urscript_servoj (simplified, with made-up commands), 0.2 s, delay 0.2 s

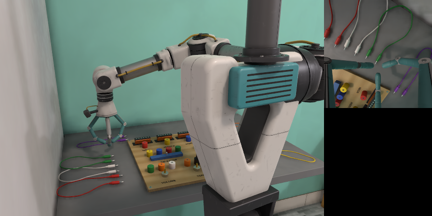R joints 97 1 -107 80 97 -74 87, 593 135 37, 0 0 -100, 99 -17 0, 25, tips 0 -19 168, 17 9 168, -16 10 168. Torso joints 336. Base. Camera -342 344 516, 86 -41 -31, -43 -90 -1
servoj([1.6938, 0.0156, -1.8703, 1.3990, 1.6976, -1.2956, 1.5236])
rq_move(218)
set_thumb([0.000, -0.019, 0.168])
set_index([0.017, 0.009, 0.168])
set_middle([-0.016, 0.010, 0.168])
set_torso([0.336])
set_base([0.000, 0.000, 0.0000])

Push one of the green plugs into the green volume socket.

servoj([1.6803, 0.0096, -1.8763, 1.3897, 1.6874, -1.2842, 1.5319])
set_base([0.000, 0.000, -0.0002])
